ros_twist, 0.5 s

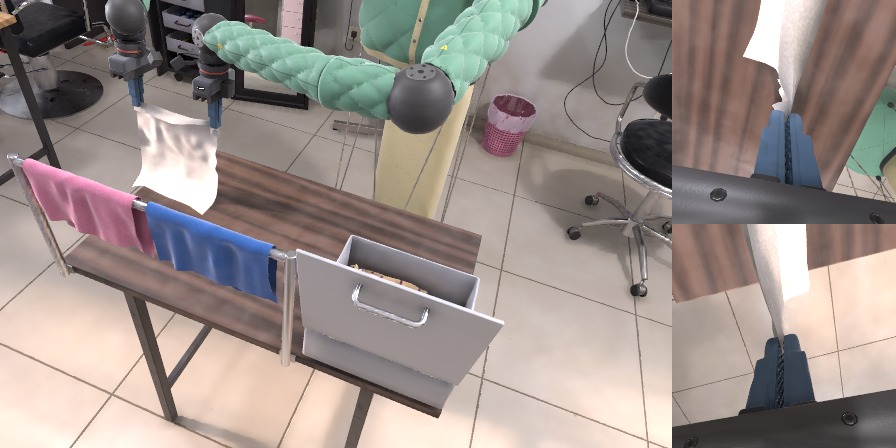R 712 -426 977, 10 4 -99, 95 28 11, 3. L 651 -211 984, 10 3 -99, -95 -28 -10, 2. Camera 1330 586 1653, -62 -38 -69, -60 80 10

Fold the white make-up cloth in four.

right_twist: {linear: {x: -0.098, y: -0.029, z: -0.099}, angular: {x: -0.03, y: 0.09, z: 0.00}}
right_gripper: {position: 0.005}
left_twist: {linear: {x: -0.099, y: -0.030, z: -0.098}, angular: {x: -0.03, y: 0.08, z: 0.00}}
left_gripper: {position: 0.004}
